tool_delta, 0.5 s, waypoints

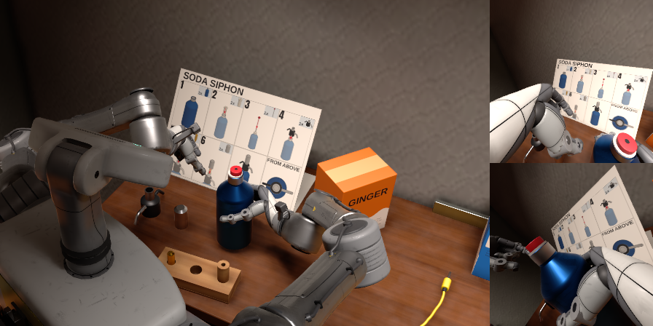R -8 1087 1150, -95 26 16, 16 -1 99, 77, tips 10 -1 133, 25 94 136, 8 91 137, -10 95 132. L -80 979 1180, 51 85 13, 26 0 -97, 31, tips 13 -18 134, 17 -84 136, 7 -47 80, -11 -44 71. Base. Camera 1212, 2 64 77, 100 -3 0

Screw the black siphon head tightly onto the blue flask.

R501500499500500500485t491531498i499481500m499475494r500494500 L409442513522465449501t500501500i500500500m500500500r500500500 B500500500
